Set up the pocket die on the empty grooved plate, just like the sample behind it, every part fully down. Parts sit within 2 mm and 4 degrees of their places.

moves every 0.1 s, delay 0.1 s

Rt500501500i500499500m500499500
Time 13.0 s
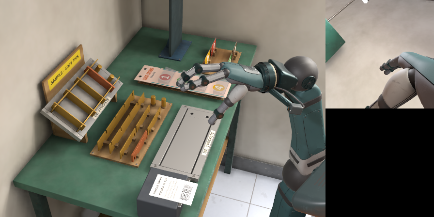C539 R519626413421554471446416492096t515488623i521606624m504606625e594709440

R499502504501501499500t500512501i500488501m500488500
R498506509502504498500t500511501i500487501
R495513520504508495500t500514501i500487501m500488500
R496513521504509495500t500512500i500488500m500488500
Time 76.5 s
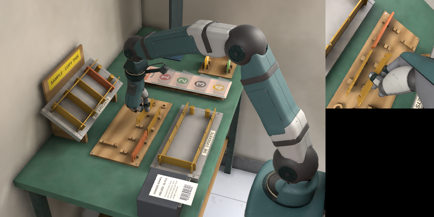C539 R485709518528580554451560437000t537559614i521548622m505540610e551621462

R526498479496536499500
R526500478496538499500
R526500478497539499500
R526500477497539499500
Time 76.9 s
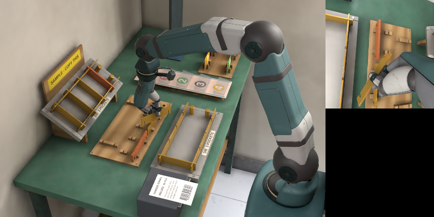C539 R497707508550581530426558465000t537559614i521548622m505540610e559616458

R526500476497538499500
R525500476498539499500
R525500476498538499500
R525500475498536499500
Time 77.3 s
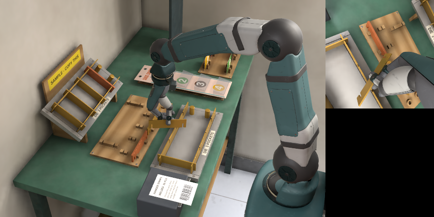C539 R508707496558581496419558509000t537559614i521548622m505540610e567612452

R524501474499528499500
R522503475499518499500
R517504482499509499500
R510503490
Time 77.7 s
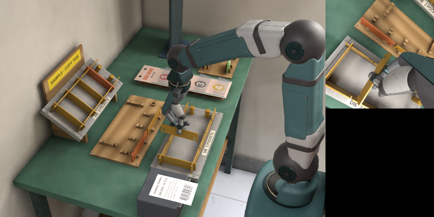C539 R519708485552580471430559539000t537559614i521548622m505540610e578610444

R504501495
hold
R500500500
hold
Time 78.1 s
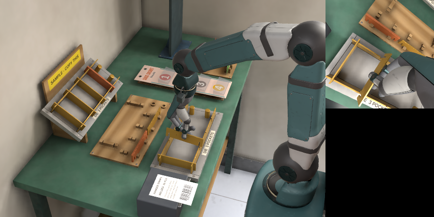C539 R521709482552580469431560541000t537559614i521548622m505540610e580609443

hold
R499500501499499499500
R499501501499497498500
R499503501498496498500
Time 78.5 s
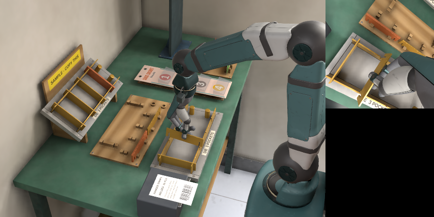C539 R521709482552579469431561540000t537559614i521548622m505540610e579609443

R500505500498496498500
R500507500
R499508500499499499500
R500509500
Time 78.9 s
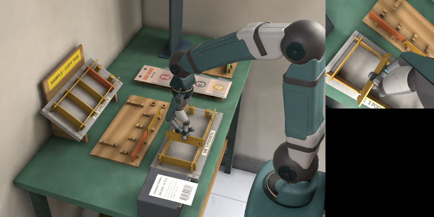C539 R521711482556577470431563535000t537559614i521548622m505540610e576610445

R500509500
R500509500
R500509500
R500509500
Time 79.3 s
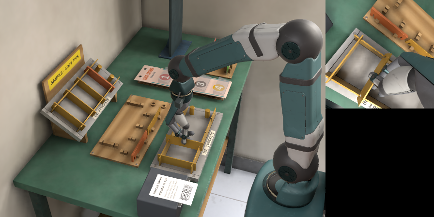C539 R521715482557577470432564535000t537559614i521548622m505540610e575610447

R500508500
R500507500
R500506500
hold
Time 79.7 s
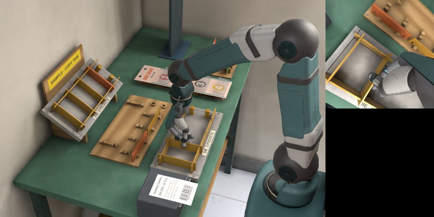C539 R521718482557577470431564535000t537559615i521547622m505540610e573611448

hold
Rt500502499i500501500
R501502500500500500500t501501499
hold
R500501500t500501500
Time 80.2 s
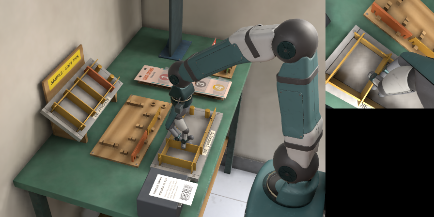C539 R521719482556577470431564535000t540558614i521547621m505540610e573611448

hold
Rt500501500
hold
Rt501500500
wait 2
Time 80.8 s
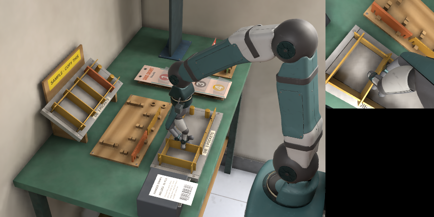C539 R521719482556577470431564535000t541559614i521547621m505540610e573611448

R500499500t508501498
R501496501t508501497
R501489501
R499483502500499500500t506501497
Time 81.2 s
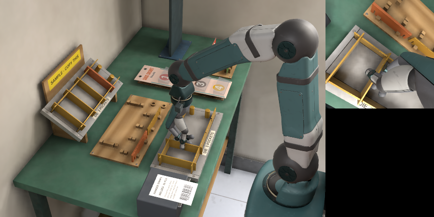C539 R521717482556577470431564535000t549559612i521548621m505540610e574610447

R495480506500494501500t505501498
R489481513500486501500t505501498
R482487521500475502500
R477493527501467503500
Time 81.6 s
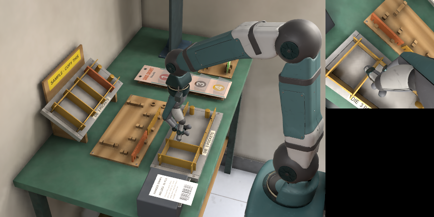C539 R518710486559578479426563525000t554560610i521548621m505540610e574610447

R476497528502462503500
R477499527502461503500
R476500526502460503500
R476500526503460502500
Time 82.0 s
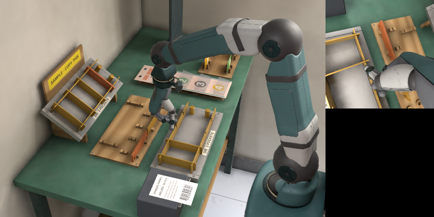C539 R508709499558580514421559483000t555561609i521548621m505540610e566613453

R476500525503460502500
R477500524504461502500
R477503524504465502500
R478505524504470501500
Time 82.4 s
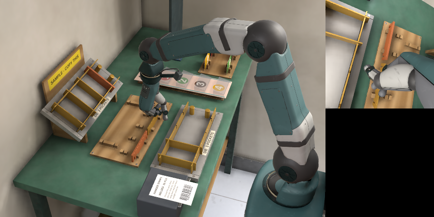C539 R497709511538580546441559445000t555561609i521548621m505540610e559616457

R483506520502480501500
R489505513501489500500
R495502506
hold
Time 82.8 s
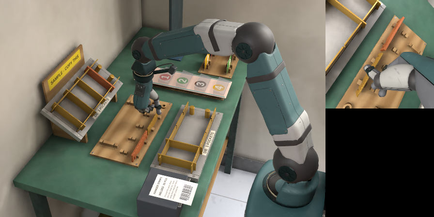C539 R490711518524579556457561433000t555561609i521548621m505540610e554620462

R500500500501500501500
R501500500
hold
hold
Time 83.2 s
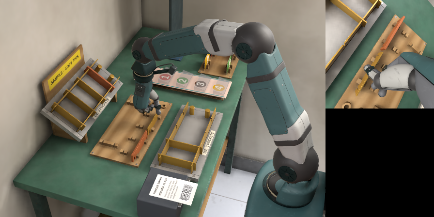C539 R490711519523579557456561434000t555561609i521548621m505540610e554620462

hold
R500507499
R500514499
R500519499499500499500
R501519499
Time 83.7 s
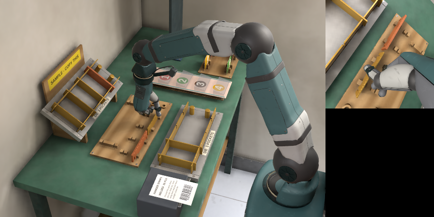C539 R490714519524579557456561434000t555561609i521548621m505540610e553620462

R502514499500500500500
R503508498
hold
hold
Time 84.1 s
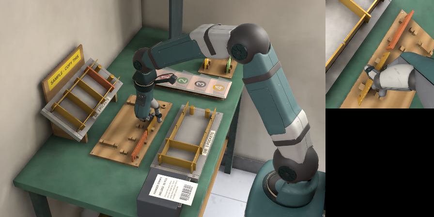C539 R490720518524579556457561433000t555561609i521548621m505540610e551621463

hold
hold
Rt493500502i500499500
hold
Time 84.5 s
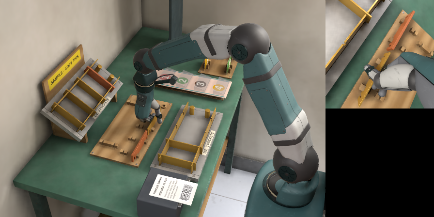C539 R490720518524579556457561433000t555561609i521548621m505540610e551621463

hold
Rt494500502
Rt494499502
Rt494499501
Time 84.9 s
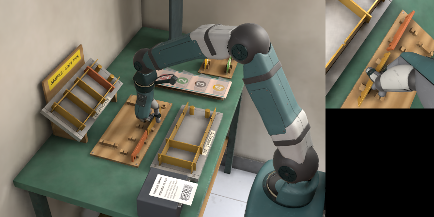C539 R490720518524579556457561433000t546561612i521547621m505540610e551621463

Rt493500501
Rt493500501
Rt494500501i500501500
Rt494499502
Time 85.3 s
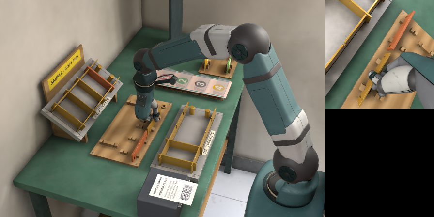C539 R490720518524579556457561433000t539560613i521547621m505540610e551621463

Rt494499502
Rt494499502
Rt493499502
R500498500t494498502i500501500
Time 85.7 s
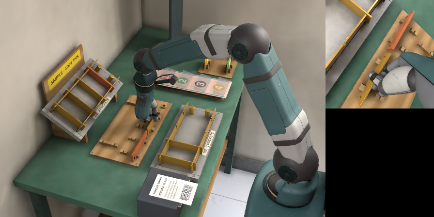C539 R490720518524579556457561433000t537560614i521547621m505540610e551621463

R500494500
R501484500
R503476499500503500500
R512473495499512500500
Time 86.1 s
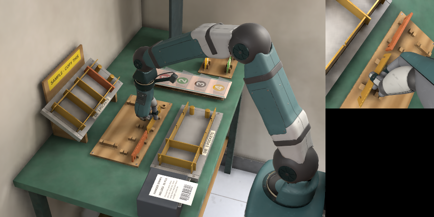C539 R491716518524579556457561433000t537559614i520548621m505540610e554620462

R521475492498522500500
R527483490497531500500
R527492490497537500500
R525498491497539499500
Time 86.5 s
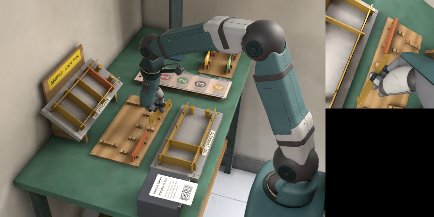C539 R499707514539580545439559447000t537559614i520548621m505540610e560616459

R525500491497540499500
R525500489497540499500
R525500488497540499500
R524500488498539499500
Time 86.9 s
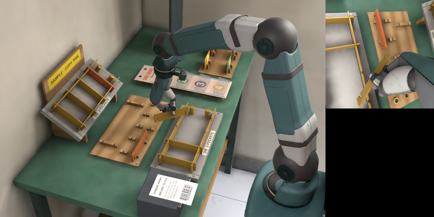C539 R511707509557581513420558487000t537559614i520548621m505540610e566614456

R524500488498538499500
R525502486498533499500
R525504486499526499500
R519504489499517499500
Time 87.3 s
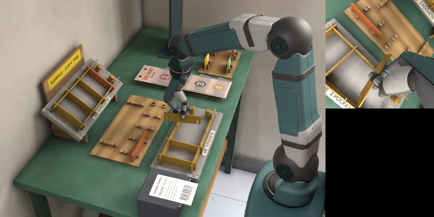C539 R521708502556580479425560529000t537559614i520548621m505540610e573611452

R513502492500508500500
R506501496500502500500
hold
hold
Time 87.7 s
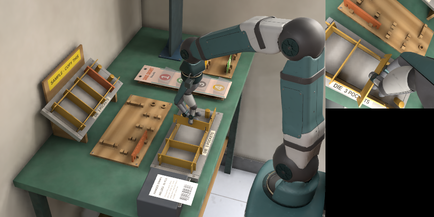C539 R527709498552580470431560540000t537559614i520548621m505540610e577610448

hold
R500501500500499500500
R500503501499498499500
R499505501499497499500
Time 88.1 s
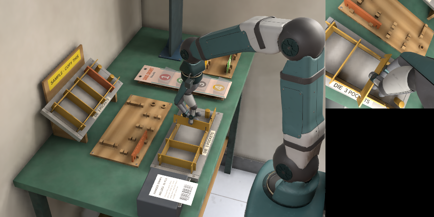C539 R527709498552580470430560539000t537559614i520548621m505540610e576610449

R499506501500497500500
R500507500500498500500
R500508500
R500509500
